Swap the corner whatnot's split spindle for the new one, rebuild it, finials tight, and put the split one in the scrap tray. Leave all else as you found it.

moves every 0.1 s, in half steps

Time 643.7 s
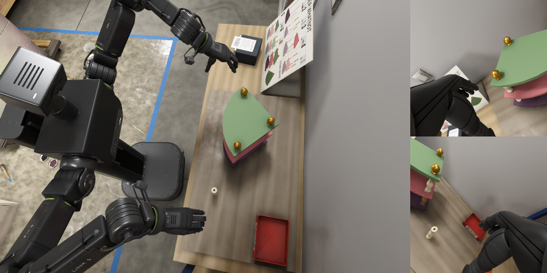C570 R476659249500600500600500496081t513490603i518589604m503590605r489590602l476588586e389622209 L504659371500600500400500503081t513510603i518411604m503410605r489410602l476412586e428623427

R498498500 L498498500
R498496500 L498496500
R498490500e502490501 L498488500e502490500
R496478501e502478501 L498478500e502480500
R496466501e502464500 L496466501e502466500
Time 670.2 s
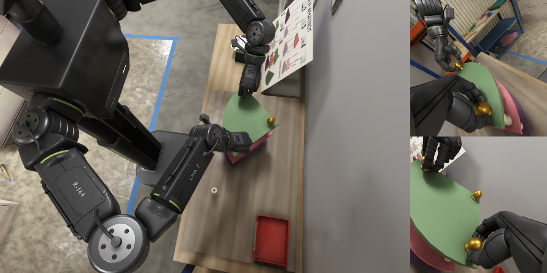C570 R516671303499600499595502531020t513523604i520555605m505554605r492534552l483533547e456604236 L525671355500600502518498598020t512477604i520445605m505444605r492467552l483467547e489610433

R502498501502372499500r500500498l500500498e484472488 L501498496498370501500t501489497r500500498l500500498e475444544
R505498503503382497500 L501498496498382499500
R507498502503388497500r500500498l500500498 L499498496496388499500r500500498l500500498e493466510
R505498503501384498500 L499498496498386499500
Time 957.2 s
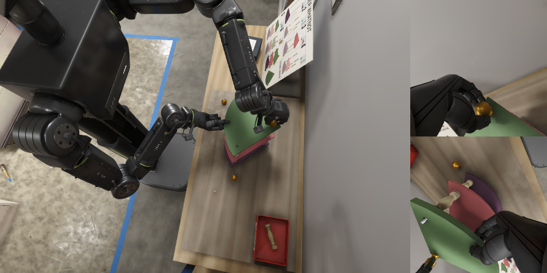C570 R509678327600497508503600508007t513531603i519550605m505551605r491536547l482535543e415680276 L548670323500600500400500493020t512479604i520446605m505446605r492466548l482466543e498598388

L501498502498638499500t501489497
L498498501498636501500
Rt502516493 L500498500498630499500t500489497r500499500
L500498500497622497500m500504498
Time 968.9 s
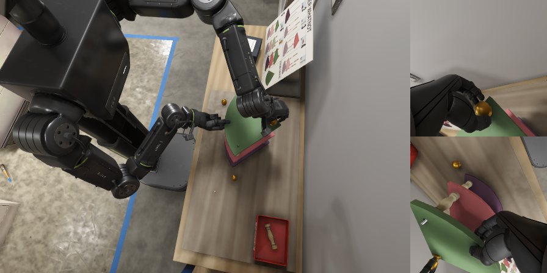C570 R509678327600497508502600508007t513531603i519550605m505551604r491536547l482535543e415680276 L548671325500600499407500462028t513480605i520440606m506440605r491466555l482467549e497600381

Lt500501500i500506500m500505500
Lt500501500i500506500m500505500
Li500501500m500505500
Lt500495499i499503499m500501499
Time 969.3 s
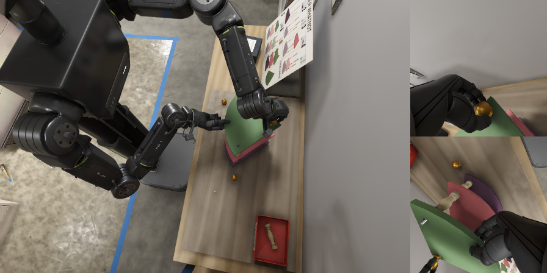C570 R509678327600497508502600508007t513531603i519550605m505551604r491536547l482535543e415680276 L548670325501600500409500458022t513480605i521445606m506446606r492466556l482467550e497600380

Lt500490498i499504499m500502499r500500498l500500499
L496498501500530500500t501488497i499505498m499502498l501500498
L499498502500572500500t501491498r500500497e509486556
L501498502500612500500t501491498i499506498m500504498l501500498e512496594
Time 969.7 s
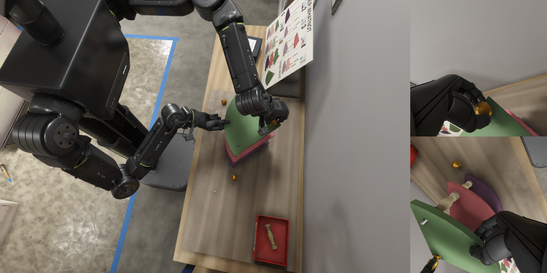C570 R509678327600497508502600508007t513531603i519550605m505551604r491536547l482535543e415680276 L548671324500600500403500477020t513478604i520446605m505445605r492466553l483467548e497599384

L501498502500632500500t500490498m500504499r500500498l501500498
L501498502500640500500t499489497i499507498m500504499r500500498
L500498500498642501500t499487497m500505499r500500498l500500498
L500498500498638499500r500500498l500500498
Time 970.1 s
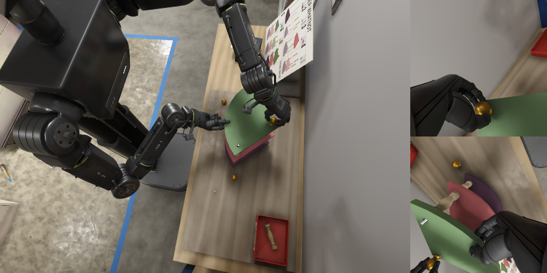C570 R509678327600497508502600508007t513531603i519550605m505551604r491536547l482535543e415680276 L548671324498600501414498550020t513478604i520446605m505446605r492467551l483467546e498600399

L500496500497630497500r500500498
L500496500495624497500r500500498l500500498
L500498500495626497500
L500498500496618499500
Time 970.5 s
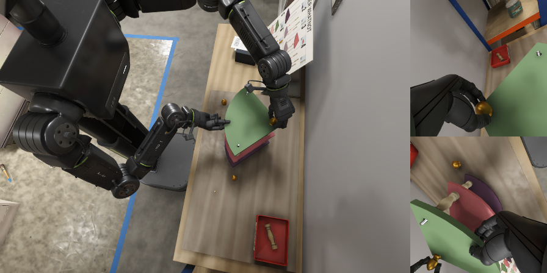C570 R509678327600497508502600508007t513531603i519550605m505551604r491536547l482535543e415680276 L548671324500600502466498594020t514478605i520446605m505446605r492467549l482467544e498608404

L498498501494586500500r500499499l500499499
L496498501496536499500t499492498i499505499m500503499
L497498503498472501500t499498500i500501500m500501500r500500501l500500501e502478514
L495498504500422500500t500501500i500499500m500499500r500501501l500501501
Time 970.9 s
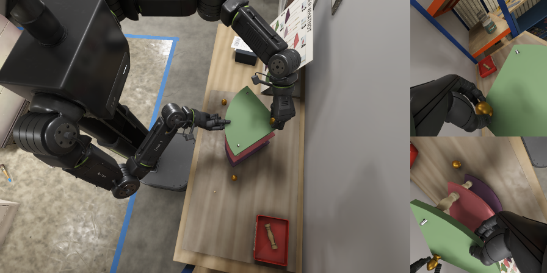C570 R509678327600497508502600508007t513531603i519550605m505551604r491536547l482535543e415680276 L548671325500600500481500598021t513479605i521446605m505445605r492466549l482467544e498614402

L495498504500394500500t500501500i500498500m500498500
L493498504498386501500t500502500i500498500m500498500e500418506
L492498502496382501500t500503500i500498500m500497500e501448487
L494496500496374501500t500506500i500493500m500493500r500500501l500500501e500470471
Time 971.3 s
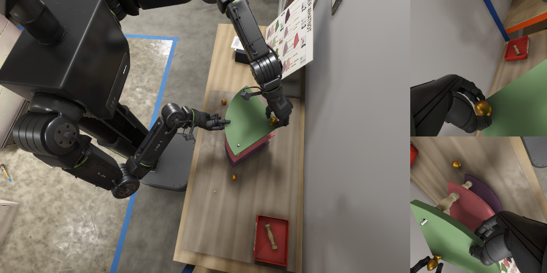C570 R509678327600497508502600508007t513531603i519550605m505551604r491536547l482535543e415680276 L548671325499600501434499575026t513481605i521442606m505442606r492467549l482467545e498602404

L498496499498364499500t500506499i499491499m500491499r500500502l500500502
L499494498499358496500i499492499m500492499r500499504l501500503
Ri498490496m500492497 L499496498499358496500t499498500i499501500m500501500l501501502e498506405
L499496498501358496500r500499503l501500501e491506386
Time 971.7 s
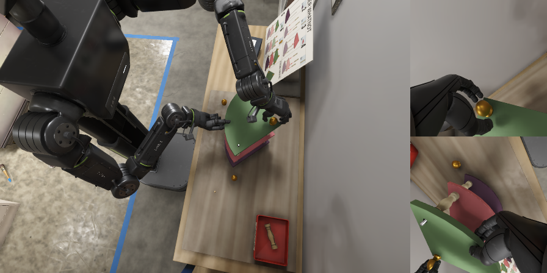C570 R509678327600497508502600508007t513531603i519550605m505551604r491536547l482535543e415680276 L548671325499600499400499500037t513485604i520436605m505435605r492466553l482468547e498601395

L498498499501382498500t500494500r500500503l500500503e486494390
L496496499502422499500t500495500i500505500m500505500
L494496500502460499500t500495500i500505500m500505500
L494496502500484500500i500505500m500505500
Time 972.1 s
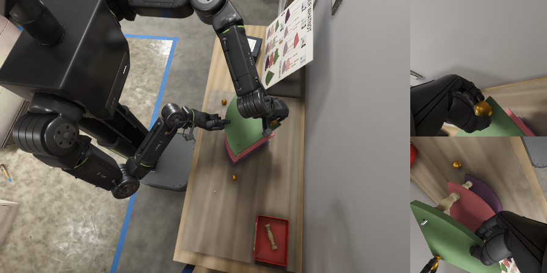C570 R509678327600497508502600508007t513531603i518550605m505551605r491536547l482535543e415680276 L548670325500600500409500458025t513479604i520442605m505441605r492466556l482468550e497600381

L496498501t500496500i500505500m500505500
Lt500496500i500506500m500505500
Lt500501500i500501500m500505500
Lt500496499i500502499m500502499
L496500501500508500500t501491497i499504498m500503498r500500498l500499498e500494500
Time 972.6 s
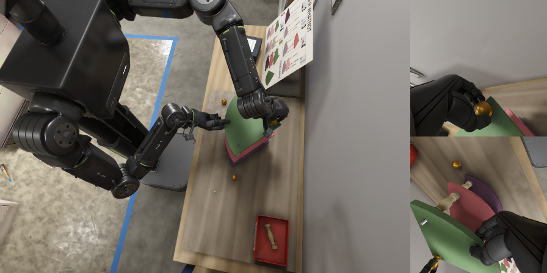C570 R509678327600497508502600508007t513531603i518550605m505551605r491536547l482535543e415680276 L548670325500600499410500457022t513478605i520444606m505444606r492466556l482468550e497600381

L498500501500544500500t501486496i499506498m500505497l501500498e504484530
L499500502500586500500t501492498i499504499m500504499r500500497e510488572
L501498502500620500500l501500498e512502603
L501498502500634500500t500492498i500504499r500500498
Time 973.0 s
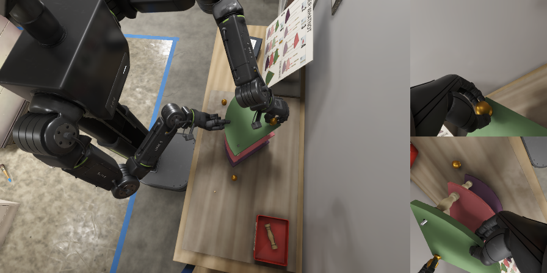C570 R509678327600497508502600508007t513531603i518550605m505551605r491536547l482535543e415680276 L548671325499600500400499501020t514478604i520444605m505445605r492466553l483467547e498598389

L501498502499638498500t500490498i500505499m500504499r500500498l500500498
L498498501498638499500t500488497i500506499m500504498r500500498l500500498e501516577
L498498501498632499500r500500498
L500498500498626499500t499488497r499500498l500500498
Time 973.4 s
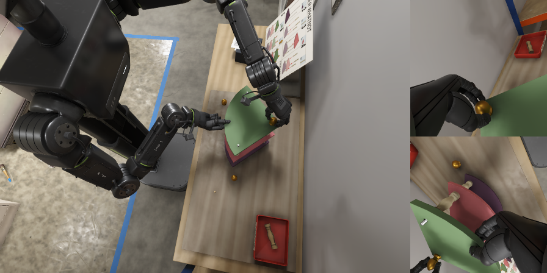C570 R509678327600497508502600508007t513531603i518550605m505551605r491536547l482535543e415680276 L548671325499600501427498568020t514477604i521444605m505444605r492467551l483467545e498600402

L502498499497624497500t499489497m500505498r499500498
L502498499497630497500
L500498500494614500500
L498498501494576500500r500499499l500499499
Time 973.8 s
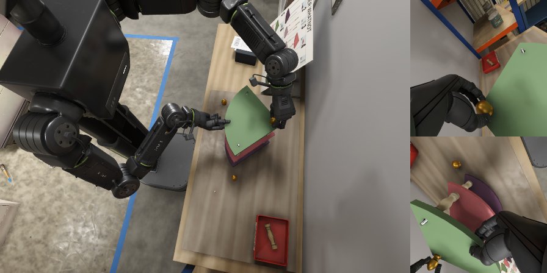C570 R509678327600497508502600508007t513531603i518550605m505551605r491536547l482535543e415680276 L549671325500600501484499599020t514477604i521444606m506445605r492467549l482467544e498612403

L496498501496516501500t499494499i499503499m500502499
L497498503500452500500t500501500i500501500m500499500r500500501l500500501
L495498504500406500500i500499500r500501501l500501501
L494498502498386501500t500502500i500498500m500499500
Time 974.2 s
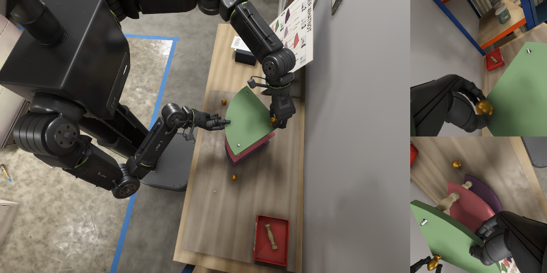C570 R509678327600497508502600508007t513531603i518550605m505551605r491536547l482535543e415680276 L549671325500600502461498592023t514478604i521443606m506444605r492467550l482467545e498611404

Ri500491497 L492498500496380501500t500502500i500498500m500498500e502450506
L491498498496376501500t500503500i500498500m500497500
L494498500498368499500t500507500i499492500m500491500r500500501l501500501
L499496498497360497500i499494500m500491500r500500503
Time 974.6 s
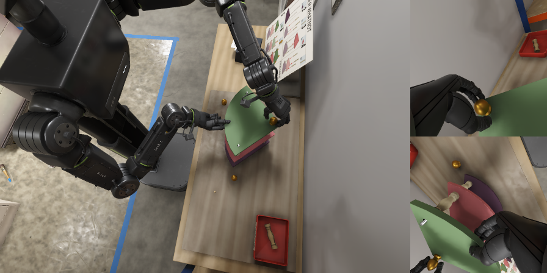C570 R509678327600497508502600508007t513531603i520550605m505551605r491536547l482535543e415680276 L548671326498600501412498547033t513483604i521438606m506437605r492467550l482467545e498604404

L501496498499356496500t499501500i499499499m500497500l500499503e501496408
L499496498499356496500m500503500l500500503e496494391
L498496499501366498500t499496500i500504500m500503500r500499504l500500504e490482374
L496496499501400498500t500495500i500505500m500505500e486478398
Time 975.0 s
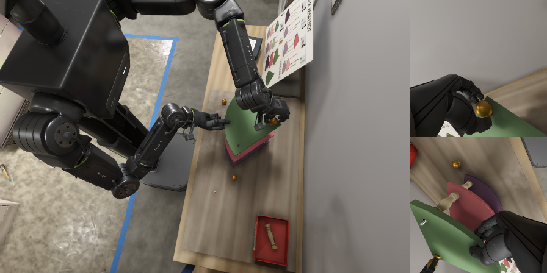C570 R509678327600497508502600508007t513531603i520550605m505551605r491536547l482535543e415680276 L548671325500600499404499474031t513482604i520439605m506437605r492467554l482467549e498603389

L496496501502442499500t500495500m500505500
L496496501502474499500t500496500i500506500
Lt500496500i500505500m500505500
Lt500501500i500505500m500505500
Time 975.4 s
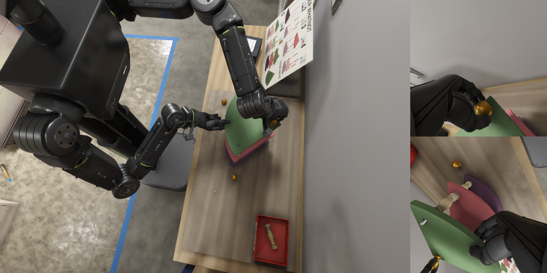C570 R509678327600497508502600508007t513531603i520550605m505551605r491536547l482535543e415680276 L548671325500600499410500457023t513479605i520444606m506442605r492466556l482467550e497601381

Li500500499m500505500
Lm500503500
Lt500494499i499504499m500501499r500500499
L496498501500514500500t501488497i499506499m499503498r500500498l500500498
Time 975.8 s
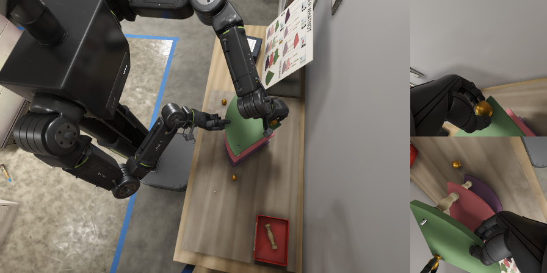C570 R509678327600497508502600508007t513531603i520550605m505551605r491536547l482535543e415680276 L548671325500600500410500457022t513479604i520445605m506445605r492466555l482467550e497601381

L498498501500540500500t501489498l501500498e503484532
L499498502500566500500t501489497i499507498m500505498r500500497
L499498502500582500500t501488497i499508498m500505498l501499498
L499498502500586500500t501486496m500506498r500500498
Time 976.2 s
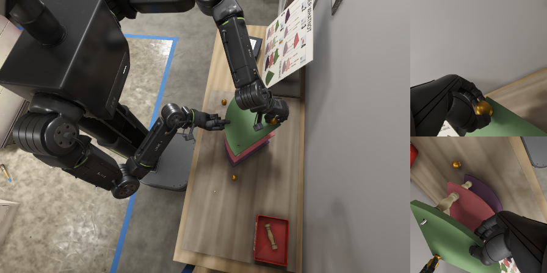C570 R509678327600497508502600508007t514531603i520550605m505551605r491536547l482535543e415680276 L548671325500600500401500484020t513478604i520445605m505446605r492466553l483467548e498598387

L499498502500588500500t500484496i499509498r500500498l500500498e504494565
L499498502498588501500t500483495i499510498m500507498r500500498l500500498
L499498502498590499500t500481494i498511497m500507497r500500498
L499498502498574499500r500500498l500500498
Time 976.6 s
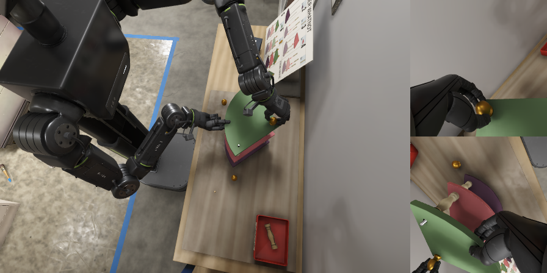C570 R509678327600497508502600508007t513531603i520550605m505551605r491536547l482535543e415680276 L548671325500600500407500538019t513477604i520445606m505446605r492466550l482466545e498598398

L499498502499548498500r500500498
Lr500499498l500499498
L499498502500508500500
hold
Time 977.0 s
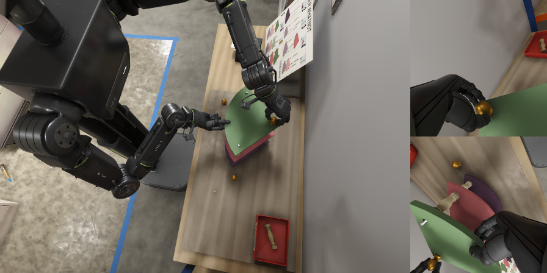C570 R509678327600497508502600508007t513531603i520550605m505551605r491536547l482535543e415680276 L548671325500600500414500551019t513477604i520445606m505446605r492466548l482466543e498598401

hold
Lr499499499l500499500
hold
L499498502500504500500e501498496
L499498502500526500500e499496504
L499498502500552500500
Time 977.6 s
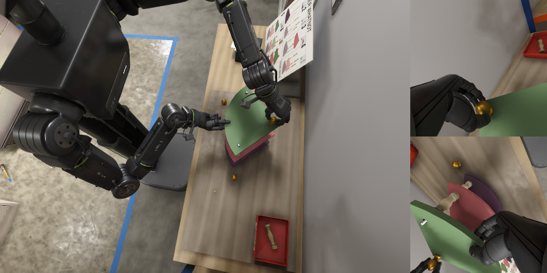C570 R509678327600497508502600508007t513531603i520550605m505551605r491536547l482535543e415680276 L548671325500600500416500554019t513477604i520445606m505446605r491465547l482465543e498598401

L499498502500574500500
L499498502499584498500
L501498502499588498500
L500498500498588499500
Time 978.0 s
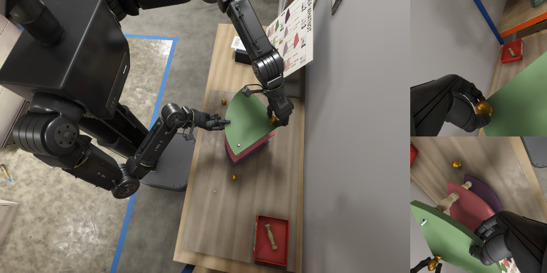C570 R509678327600497508502600508007t513531603i520550605m505551605r491536547l482535543e415680276 L548671325500600501445500584019t513477604i520445606m505446605r491465547l482465543e498603405

L498498501498590499500
L498498501498586501500t500481494i499512496m500506498r500499500
L498498501498564501500
hold
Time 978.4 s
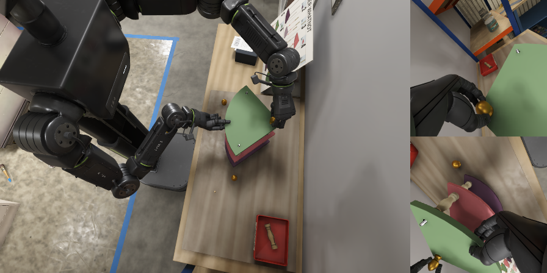C570 R509678327600497508502600508007t514531603i520550605m505551605r491536547l482535543e415680276 L549671325500600500488500599019t513477604i521446606m505446605r491464547l482465543e498614402

L496498501
hold
hold
hold
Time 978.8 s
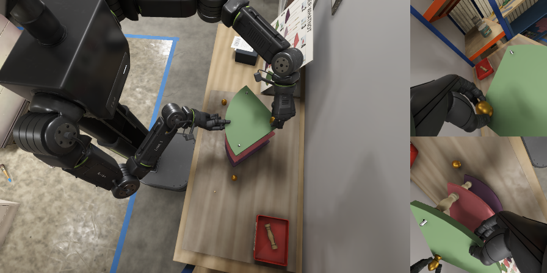C570 R509678327600497508502600508007t514531603i520550605m505551605r491536547l482535543e415680276 L549671326500600500494500600019t512477604i521446605m505446605r491464547l482465543e498615401

L496496501500458500500t500491498i498506498m500503499e502474522
L497496503502418499500t501500500i500500501m500501500
L497496503500390500500t500501500i500499500m500499500
L495496504498384499500t500501500i500498500m500498500
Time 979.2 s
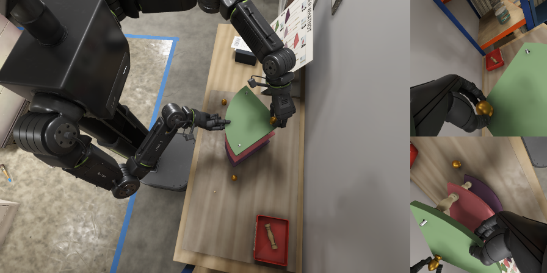C570 R509678327600497508502600508007t514531603i520550605m505551605r491536547l482535543e415680276 L549671326500600502462499592022t512479605i521444606m505445605r491464547l482465543e498608405

L492498502496382501500t500502500i500498499m500497500e499424482
L492496500496374501500t501503500i500498500m500497500e500450463
Ri498490496 L496496499498366499500t501508500i499491499m500492500r500500501l500502502e501478444
L499496498499360496500i499490499m500492500r500503503l500501503
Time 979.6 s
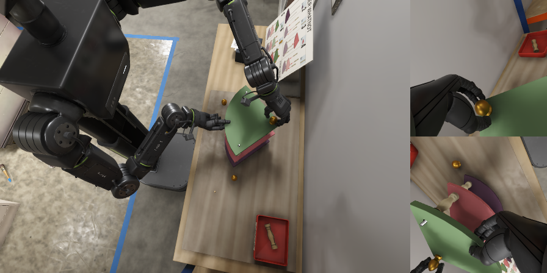C570 R509678327600497508502600508007t514531603i520550605m505551605r491536547l482535543e415680276 L548671326498600500413498549029t512482605i521440606m505441605r491464548l482465543e498598401

L501494498499358496500t500501500i499497500m500498500r500502505l501502504e498504405
L499496498499358498500i499502500r500500504l500500503
L498496499499376498500t500493500i499505500m500505500r500500505l501501504
L494498500502416499500t500494500i500505500m500505500
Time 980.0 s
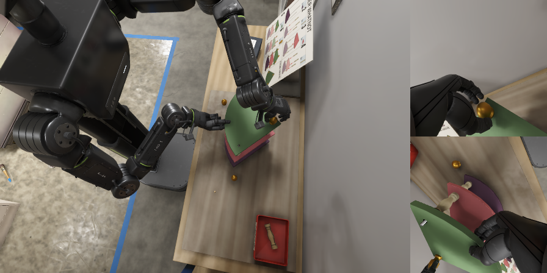C570 R509678327600497508502600508007t513531603i520550605m505551605r491536547l482535543e415680276 L549670326500600499403500475032t513483605i520438605m505438605r491466553l482466548e498599386

L494498500502456499500t500495500i500505500m500505500
Lt500501500i500505500m500505500
Li500505500m500505500
Li500505500m500505500
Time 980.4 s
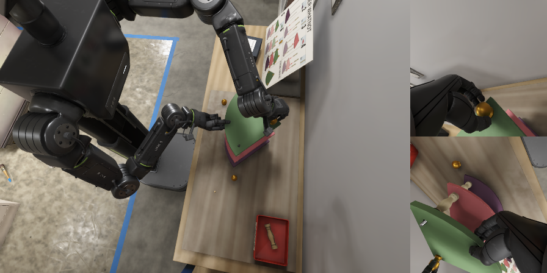C570 R509678327600497508502600508007t513531603i520550605m505551605r491536547l482535543e415680276 L549670326500600500409500457025t512481605i520443605m505445605r492466555l482467550e497600382

Li500505500m500505500
L496500501i500505500m500501500
Lt500496499i500501499m500502499
Lt501489498i499504499m500505498r500500499l500500499
L496498501500512500500t501484496i499506498m499507497r500500497l500500498
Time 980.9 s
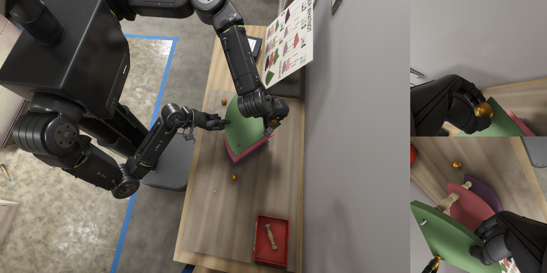C570 R509678327600497508502600508007t513531603i520550605m505551605r491536547l482535543e415680276 L548670326500600500409500458021t513480604i520447605m506447605r492466555l482467549e497600382

L498498501500538500500t501486497
L499498502500562500500t501486497i499508498m499508497l501500498e506484550
L499498502500580500500r500500498l501499498
L499498502500586500500t500485496r500500498
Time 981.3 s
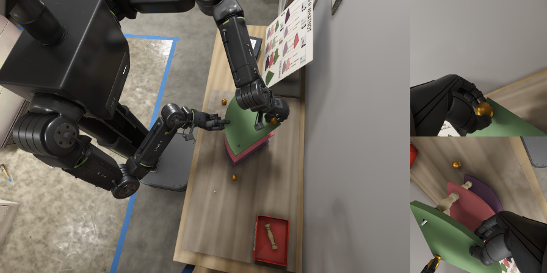C570 R509678327600497508502600508007t513531603i520550605m505551605r491536547l482535543e415680276 L549670326500600500401500489019t514480604i520448605m505448605r492466552l482467547e498599388

L498498501500588500500t500483495i498508497m500508497r500500498l500500498e503492563
L498498501500588500500t500481495i498509497r500500498l500500498
L498498501498588499500t500481494i498510496m500509496r500500498
L498498501498576499500r500499498l500500498
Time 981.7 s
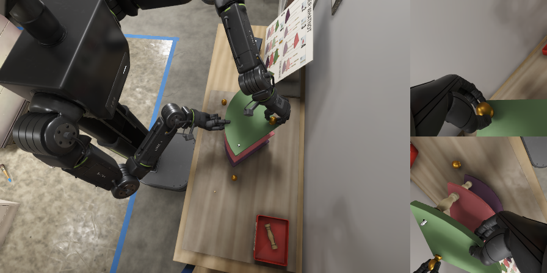C570 R509678327600497508502600508007t513531603i520550605m505551605r491536547l482535543e415680276 L549670325500600500407500536019t514479604i520447605m505448605r492466549l482466545e498598397

L498498501498552499500t499481494l500499498
hold
hold
L499498502500502500500r500499499
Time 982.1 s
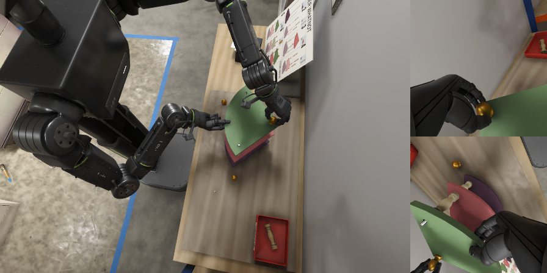C570 R509678327600497508502600508007t513531603i520550605m505551605r491536547l482535543e415680276 L549670325500600499414501551019t513479604i520447605m505448605r492465548l482466543e498599401

Lt498484496i499508498m500508497l500499500
Lt498487497i499507498m500506498
Lt498485496i499508498m500507497r500499499
L496498501500502500500t498482495i498509497m500509496
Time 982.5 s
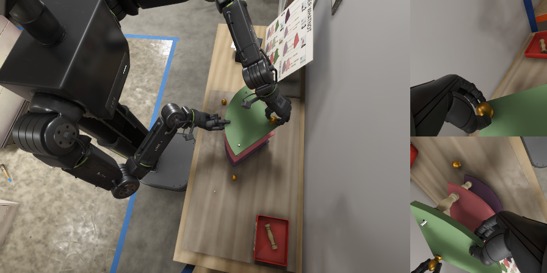C570 R509678327600497508502600508007t513531603i520550605m505551605r491536547l482535543e415680276 L549670326500600500414500551019t513480604i520447605m505448605r492464547l482465543e498599401

L496498501500518500500t498480494i498510497e500496500
L498498501500538500500t498483495i499508497m500508496
L498498501500556500500t499487497i499507498m500507497
L498498501499564498500t499485496m500508497
